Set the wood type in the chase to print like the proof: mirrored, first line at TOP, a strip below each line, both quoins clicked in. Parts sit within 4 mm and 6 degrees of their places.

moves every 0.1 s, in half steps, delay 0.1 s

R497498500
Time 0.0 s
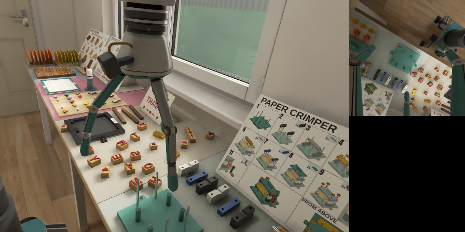C527 R492562332500600500441500580175t500404700i583548700m417548700e439454269

B500505500
B501516500
B502532500
B502546500
B503555499
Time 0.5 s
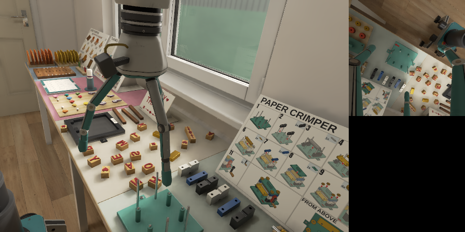C527 R486563341499600501441499580175t500404700i583548700m417548700e433453279

B503557499
B503553500
B502543500
B502529500
B501513500
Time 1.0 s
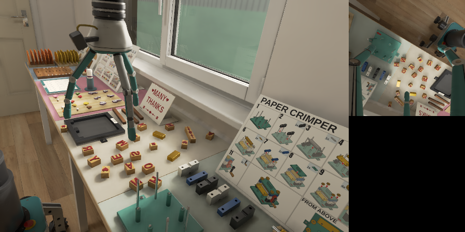C527 R470561365500600499441501580175t500404700i583548700m417548700e419454300

hold
hold
hold
hold
hold
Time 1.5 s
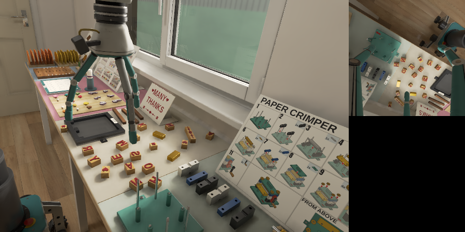C527 R472563362499600501441499581175t500404700i583548700m417548700e419454299

hold
hold
hold
hold
hold
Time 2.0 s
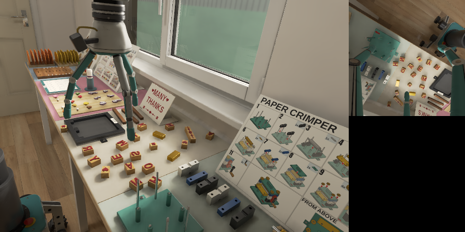C527 R471562364500600500441500580175t500404700i583548700m417548700e418454301

hold
hold
hold
R503498500501496498500
R510500497503492500500
R518502496504488498500e509534477
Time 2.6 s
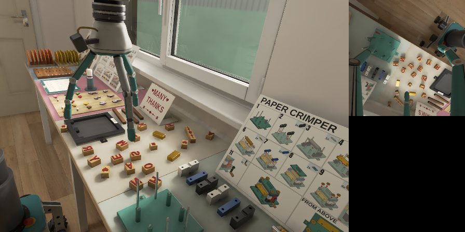C527 R472562363500600500440500580175t500404700i583548700m417548700e419454300

R525506493506482499500e513548468
R532508493507476497500e517560463
R539510491508472496500e519568460
R545516493509466494500e524578460
R551522495509462494500e530590462
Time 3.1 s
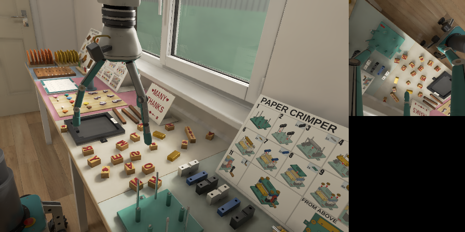C527 R479564362501600506427497569175t500404700i583548700m417548700e422467292

R556528498509456494500e536600467
R559532503509452494500e543608474
R562538510510448493500e549614483
R562544520509444491500e555618495
R564548531507440493500e563620508
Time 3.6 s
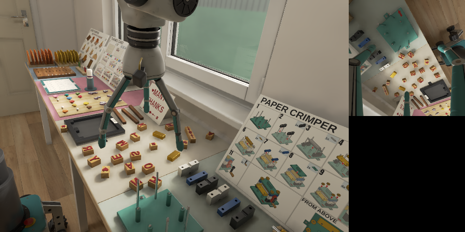C527 R492572363501599515408496538175t500404700i583548700m417548700e432491287

R562550544506438492500e568620522
R562550557504434491500e574614538
R559548569503430490500e577606553
R555544581501428491500e578596566
R552538592500426490500e581584583
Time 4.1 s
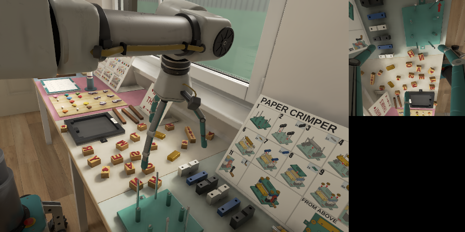C527 R507583374498598519401500488175t500404700i583548700m417548700e449516297

R548528601498426489500e580570595
R543520608498426489500e575558601
R538512611495428489500e570544607
R533504612494428488500e564532610
R526494610494432488500e556520610
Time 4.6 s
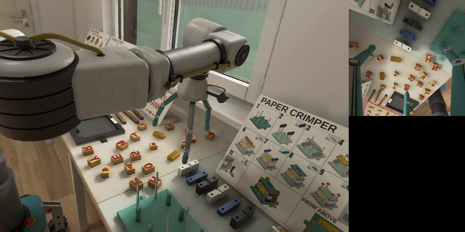C527 R517589397494599516423506436175t500404700i583548700m417548700e466529320

R520486606493436490500e549510609
R516480598491440489500e543500605
R513476591490444490500
R509474580490450490500
R505472572491458491500
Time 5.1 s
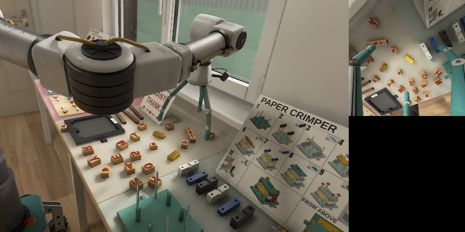C527 R522586419496600507462505408175t500404700i583548700m417548700e476529343

R501474560493464493500
R500476547493472493500
R500480534494478495500
R498484523495486496500
R498490513498492499500
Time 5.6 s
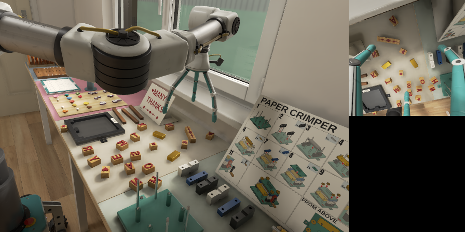C527 R523582430499600500485500401175t500404700i583548700m417548700e478526355

hold
hold
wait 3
R494496501
R492494501
hold
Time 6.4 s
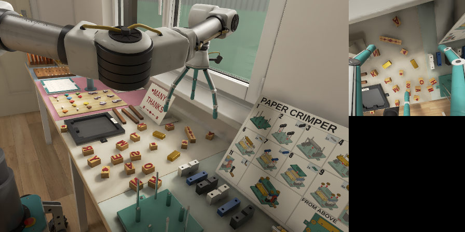C527 R523581431500600500488500401175t500404700i583548700m417548700e478526355

hold
hold
R497518500
R497540500
R498574499
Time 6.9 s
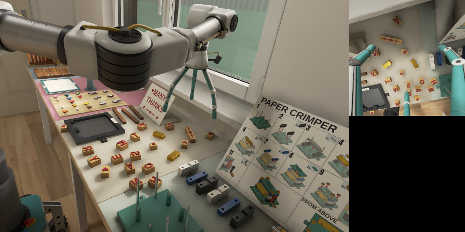C527 R523584431500600500488500401175t500404700i583548700m417548700e478527355

R498596499
R497610500
R497608500
R496588499
R496562499
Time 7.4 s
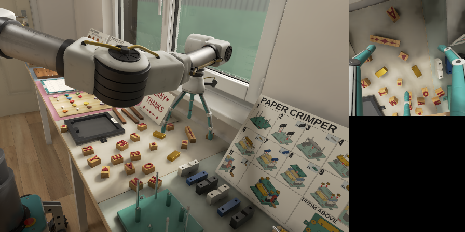C527 R523606431499600500487500401175t500404700i583548700m417548700e476536355

R497532500
hold
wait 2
Rt500503499i497498499m503498499
Rt500511502i489494503m511494503
Rt500521505i478487506m522487506
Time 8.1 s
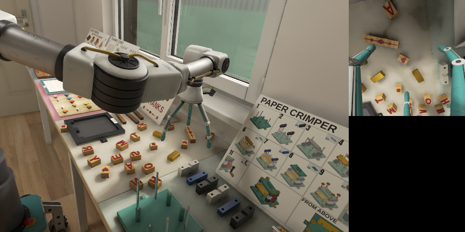C527 R523611431500600500487500401174t500406699i581546699m419546699e476538355

Rt500523504i478487505m522487505
Rt500517502i478487504m522487504
Rt500512500i478487502m522487502
Rt500511499i478487500m522487500
Rt500510499i478487499m522487499
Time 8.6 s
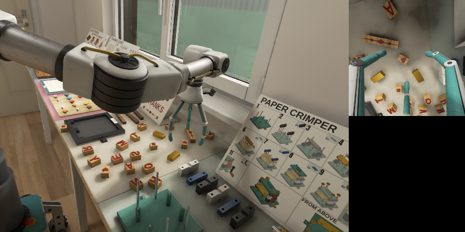C527 R523611431500600500487500401100t500435704i546526706m454526706e476538355

Rt500510499i481489498m519489498
Rt500510498i485491497m515491497
Rt500509497i489494496m511494496
Rt500508497i493496496m507496496
Ri495497497m505497497
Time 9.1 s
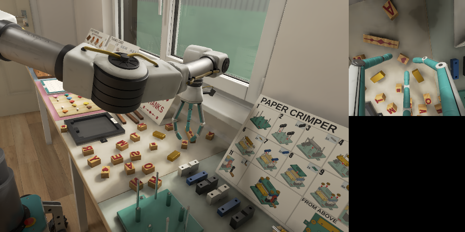C527 R523611431500600500487500401048t500452700i519511702m481511702e476538355

R496500499i497499498m503499498
R494512498
R494524495
R492534494
R492538494
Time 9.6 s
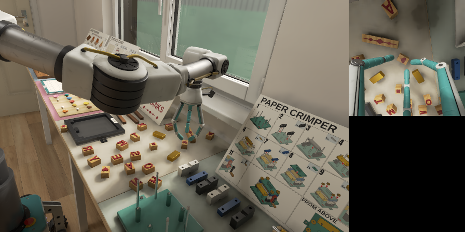C527 R522614430500600500487500401040t500456699i515509699m485509699e475539354

R494534495500498497500
R495528496
R496516499
R497506500500500500500
hold
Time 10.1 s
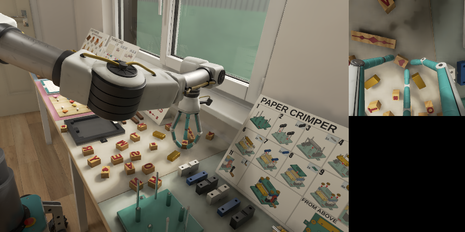C527 R522621430501600500488500401040t500456699i515509699m485509699e475541353

hold
hold
Rt500509500i492495500m508495500
hold
Ri494496500m506496500
Rt500504500i497497500m503497500
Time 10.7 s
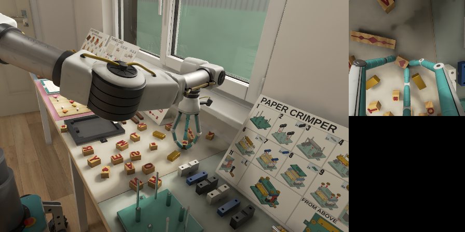C527 R522621430500600500488500401027t500462699i509506700m491506700e475541354

Rt500507500i496496499m504496499
Rt500509500i495495499m505495499
Rt500511499i495494498m506494498
Rt500512499i495493498m505493498
Rt500513498i495492497m505492497
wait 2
R497476500
R494452501500498500500
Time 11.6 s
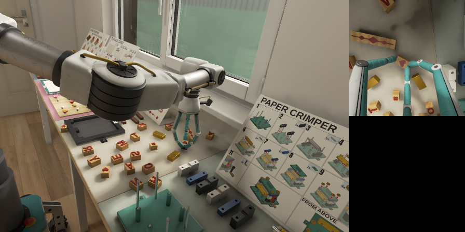C527 R522620430500600500488500401023t500463700i507505700m493505700e475541353

R480432508500482500500
R455432514500460500500
R419450528500424500500
R386474539500394500500
R366492546499374502500
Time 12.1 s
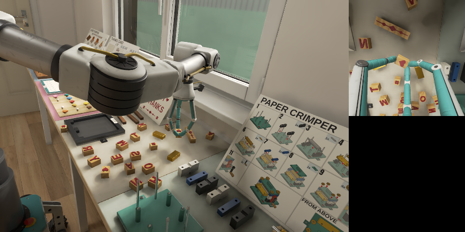C527 R510608434501600500528500404023t500463700i507505700m493505700e476537351

R360496547499368502500
R358498546499366502500
R358496546499366502500
R357498547499366502500
R360498547499366502500
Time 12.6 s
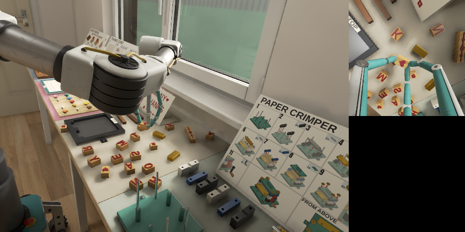C527 R479608444501600500597499474023t500463700i507505700m493505700e476538355

R364498545500370503500
R375500540500380503500
R401506532500406503500
R431514524499434502500
R463512513500464500500
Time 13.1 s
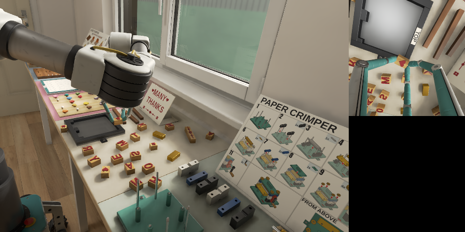C527 R455610452500600500584500554023t500463700i507505700m493505700e476540366

hold
hold
hold
hold
R497498500
R497506498
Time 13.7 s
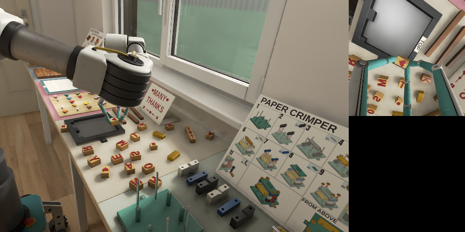C527 R453611453500600500580499560023t500463700i507505700m493505700e476541367

R496520495500502503500
R497530493
R496534495
R500528497502500501500
R501522498
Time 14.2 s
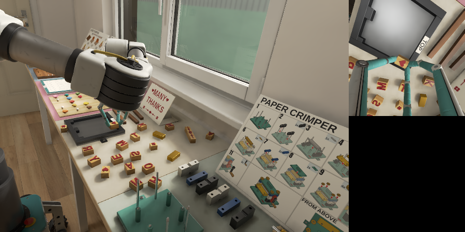C527 R453616452499600501581501559023t500463700i507505700m493505700e475543365

R503512500
hold
R500500500
Rt500502498i501499499m499499499
Rt500503498i501498499m498498499
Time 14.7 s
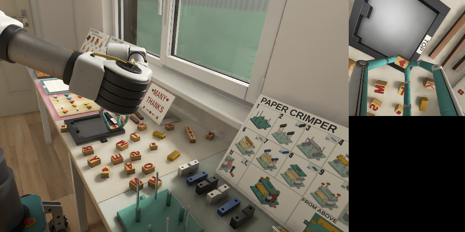C527 R453618452498600501581501559023t500463700i507505700m494505700e475544365

Rt500504497i501497498m497497499
R497498500t500507498m497496499
Rt500499499i508502499m490501499
Rt500495500i513505500m487504499
Rt500491501i514506501m488506500
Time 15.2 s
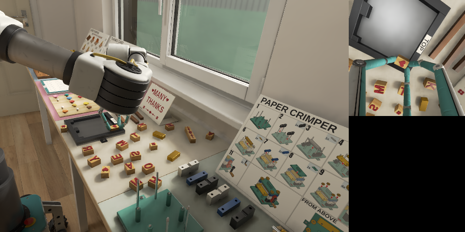C527 R453619452498600501581501559032t500461698i512507698m487506698e475544365

Ri506504501m497504501
Rt500498501i497500501m504501501
Rm506498501
Rt500502500i495498500m509497501
Rm509496501
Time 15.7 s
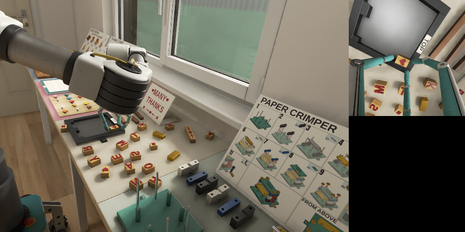C527 R453619452498600501581501559043t500455699i517510700m484510699e475544365

Rm508496500
Rm504498500
Rm497501499
Rm490504499
Rm489505499
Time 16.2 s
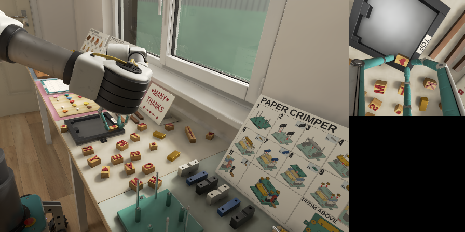C527 R453619452498600501581501559037t500455699i516509699m490507699e475544365

Rm495502500
R497494500m501500501
R497480500
R500464497
R509452477498492499500
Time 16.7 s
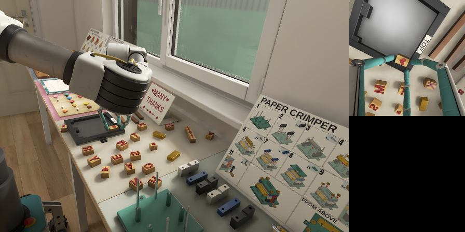C527 R453617452498600501581501559041t500455699i516509699m484509700e475543365

R521454454498484499500
R537466425498474499500
R547482408498468499500
R547498403498466499500
R540508413498468499500
